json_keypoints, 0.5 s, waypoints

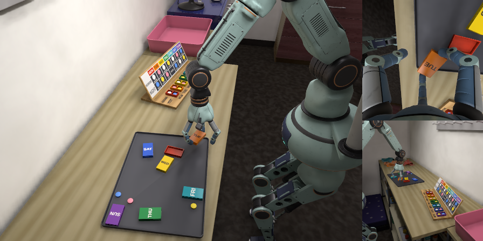R 385 202 71, -12 6 -99, 91 -39 -13, 72, tips 0 -43 145, 39 22 145, -39 22 145. Base. Camera 305 907 741, 17 -75 -64, -98 -22 0
{"arm": {"points": [398.5, 195.0, 189.6, 342.6, 220.1, 76.5, 426.9, 184.3, 64.6], "thumb": [0.0, -42.9, 145.3], "index": [39.1, 22.0, 145.3], "middle": [-38.8, 22.2, 145.5]}, "base": [0.0, 0.0, 0.000]}

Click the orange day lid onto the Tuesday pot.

{"arm": {"points": [431.9, 120.1, 212.5, 382.2, 125.3, 96.8, 458.8, 121.1, 89.4], "thumb": [0.0, -43.3, 145.1], "index": [29.5, 19.8, 144.4], "middle": [-29.8, 20.2, 144.5]}}
